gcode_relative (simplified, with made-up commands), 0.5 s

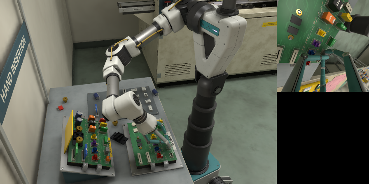R 336 156 48, -50 18 -85, -81 27 53, 21, tips 0 17 188, 13 8 201, -15 9 201. Base. Camera 757 748 892, -35 -71 -61, -89 45 -1

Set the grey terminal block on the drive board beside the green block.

G91 G1 X0.0 Y0.0 Z0.0 A0.0 B0.0 C0.0 S29.4
M100 (index) 18.3 4.4 3.4
M100 (middle) -18.9 5.4 3.6
